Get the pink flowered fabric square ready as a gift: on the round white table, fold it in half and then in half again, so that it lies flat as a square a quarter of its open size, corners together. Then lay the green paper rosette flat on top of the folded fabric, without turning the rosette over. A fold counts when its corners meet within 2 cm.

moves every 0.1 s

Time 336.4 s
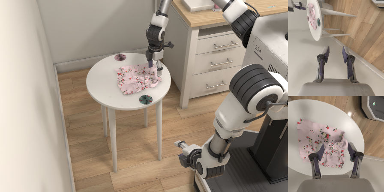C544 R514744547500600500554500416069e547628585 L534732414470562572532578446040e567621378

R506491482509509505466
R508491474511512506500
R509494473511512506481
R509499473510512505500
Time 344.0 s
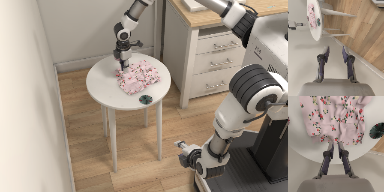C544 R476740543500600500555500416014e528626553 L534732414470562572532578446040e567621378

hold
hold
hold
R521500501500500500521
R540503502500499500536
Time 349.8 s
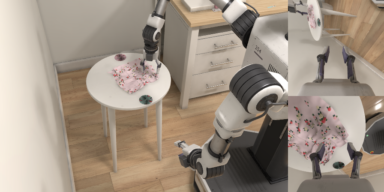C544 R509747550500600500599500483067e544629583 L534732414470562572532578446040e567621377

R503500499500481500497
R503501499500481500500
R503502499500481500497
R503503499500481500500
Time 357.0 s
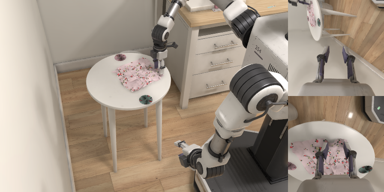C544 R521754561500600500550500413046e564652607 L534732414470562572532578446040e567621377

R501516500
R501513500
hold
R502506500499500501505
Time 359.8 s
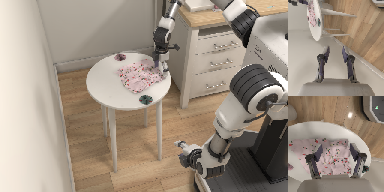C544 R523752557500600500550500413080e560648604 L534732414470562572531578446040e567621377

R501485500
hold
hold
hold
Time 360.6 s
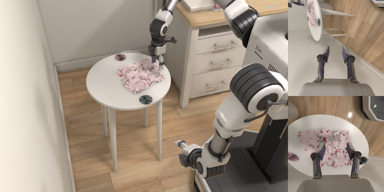C544 R516743557500600500550500413060e562644604 L535732414470562572531578446040e567621377

R464495500
R461498500500500501495
R461498501500501501500
R461498501500501501497
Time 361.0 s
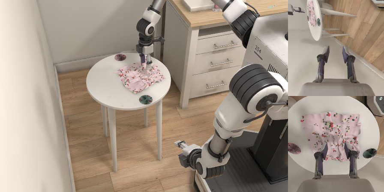C544 R503742557501600500549500413050e547630587 L534732414470563572532578446040e567621378

R459498501500501501500
R458499501500501501500
R456498502500502501500
R456498502500502501497
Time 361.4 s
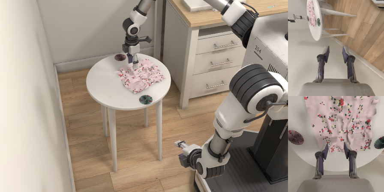C544 R484742558501600501547500412044e536628572 L534732414470563572532578446040e567621378

R454498502500502501500
R456499502499502501500
R471499501
hold
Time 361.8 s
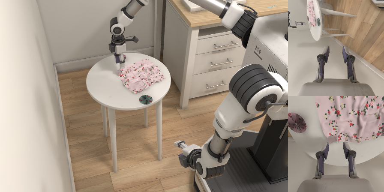C544 R469742558501600500546499411044e527634560 L534732414471563572532578446040e567621378

R500498500
hold
hold
hold
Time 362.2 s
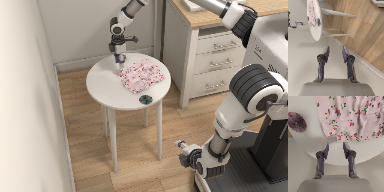C544 R469742558500600500546500411044e527634560 L534732414470562572532578446040e567621378

R502500501501493500500
R503500502501485500500
R503501501500480500500
R503501501500480500500
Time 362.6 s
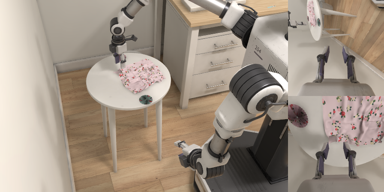C544 R470743559500600500562500422044e527634560 L534732414470562572532578446040e567621378

R503502501500480500500
R503502501500481501500
R503503501500481501500
R503503502500481500500
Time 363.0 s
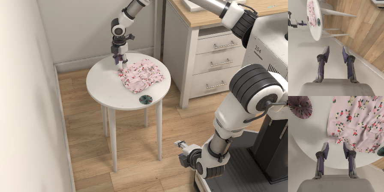C544 R470744559500600500581500441044e527634561 L534732414470562572532578446040e567621378

R503504502500480500500
R503505501500480500500
R503506501500480500500
R503507501500481500500
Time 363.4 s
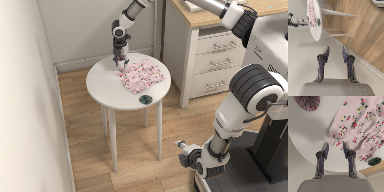C544 R471747560500600500594500465044e527636561 L534732414470562572532578446040e567621378

R502510501500482500500
R503514501500483500500
R502517501500488500500
R501518500
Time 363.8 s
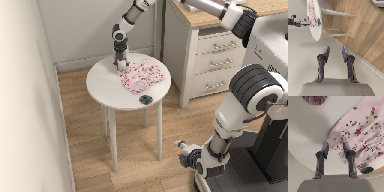C544 R471753561501600500599499484044e525640560 L534732414470562572532578446040e567621378

R501517500
R502514499
R501507500
R502503500500500501506
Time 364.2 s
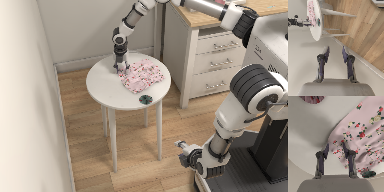C544 R471757561500600500599500484044e524643559 L535732414470562572531578446040e567621378

R500503500
R499503500500500500510
R497503500
R497502500500500500505
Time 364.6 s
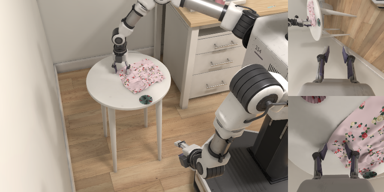C544 R470758561500600500599500485060e523644558 L534732414470562572532578446040e567621378

R497503500
R498502500
hold
hold
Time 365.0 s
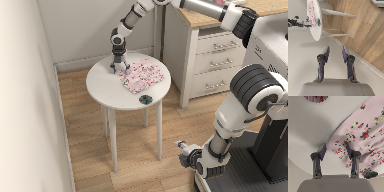C544 R469758561501600500599499485062e523645558 L535732414470562572531578446040e567621378

hold
R500495501
R501488500500501501500
R502482497500503501500
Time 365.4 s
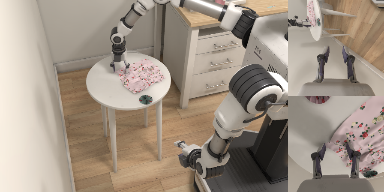C544 R469756561500600500599500484062e523644558 L534732414471563572532578446040e567621378

R505480493500506500500
R507481488500511500500
R509484483501516500496
R510487480500518500500
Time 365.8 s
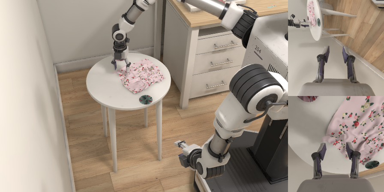C544 R471749556500600500595500468058e525637559 L534732414470562572532578446040e567621377

R511490479500519500495
R511493479500519500500
R511495479500519500500
R512498479500519499500
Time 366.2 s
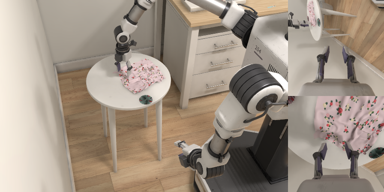C544 R475747548500600500583501445055e526632555 L534732414471562572532578446040e567621378

R512501480499519500495
R511503480499519500500
R511505480500519500500
R511509481500517500500
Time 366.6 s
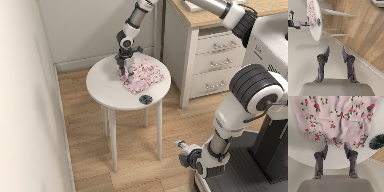C544 R479749541500600500568500427050e525630550 L534732414470562572532578446040e567621378

R510513483500515500500
R507516490499509500500
R504516496499504500497
R502515500
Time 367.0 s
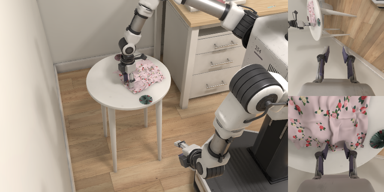C544 R481756536500600500557500418047e523633546 L534732414470562572532578446040e567621378

R501511500500500500500
R501506500
R501503500500500500505
hold
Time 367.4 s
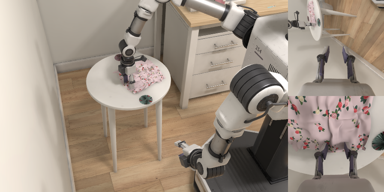C544 R481757536500600500557500418049e522636545 L535732414470562572531578446040e567621378

R500503502500500500509
R500503503
R499502503500500500504
R499503503
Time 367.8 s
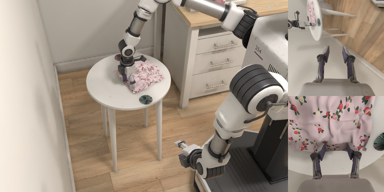C544 R480758537500600500557500418063e521636545 L534732414470562572532578446040e567621378

R499502503
hold
hold
hold
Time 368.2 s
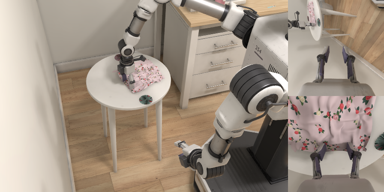C544 R480758538500600499557499418063e521637546 L534732414470562572531578446040e567621378

R501495501501499500503
R501488501
R502483501500500501500
R504480502
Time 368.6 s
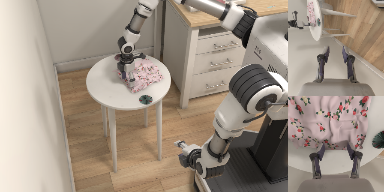C544 R480754538500600500557500418067e523634547 L534732414471562572532578446040e567621378

R508482505500501500500
R510484507
R513486510501501500500
R516487512500502500500
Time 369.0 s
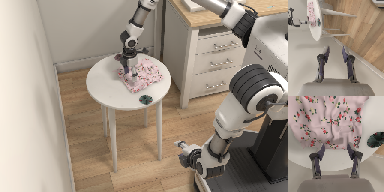C544 R484748541500600500556500417067e527629553 L534732414471562572532578446040e567621378

R519489514500502500500
R519492514
R513495509501501500500
hold
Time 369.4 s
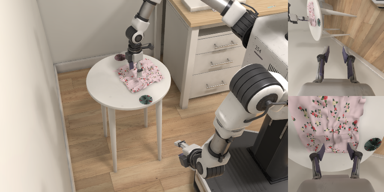C544 R490745546499600500555500416067e532626563 L534732414470562572531578446040e567621378

R502499500
hold
hold
hold
R503506499500500500484
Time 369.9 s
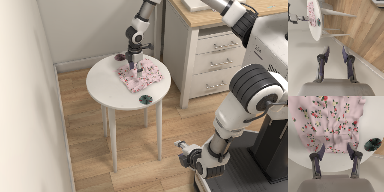C544 R490746546500600500555500416067e532626563 L534732414470562572532578446040e567621378

R504513499500500500479
R504517499
R502517499
R502516499
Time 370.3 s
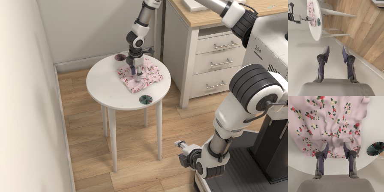C544 R491752546500600500555500416046e529630561 L534732414470562572532578446040e567621378

R501515499
R501513500
R501511500
hold
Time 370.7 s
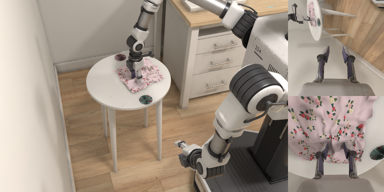C544 R490757545500600500555500416046e527634559 L535732414470562572531578446040e567621378

R502503500500500500505
R501504501
R501504501500500500510
R501503502
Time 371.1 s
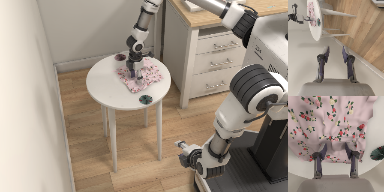C544 R490758546500600500555500416056e526634558 L534732414470562572532578446040e567621378

R501503502500500500504
R500504502
R500503501500500500504
R500504502
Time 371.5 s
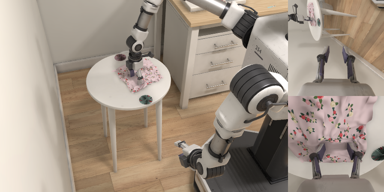C544 R490758546500600500555500416066e526635559 L535732414470562572531578446040e567621378

hold
hold
hold
hold
R501496501501500500503
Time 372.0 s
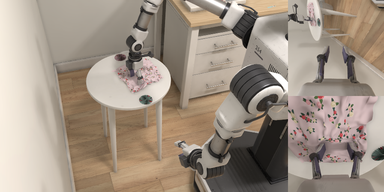C544 R490758546500600499555499416066e526635559 L535732414470562572531578446040e567621378

R501489501
R500483499
R501480495500500501493
R501481491
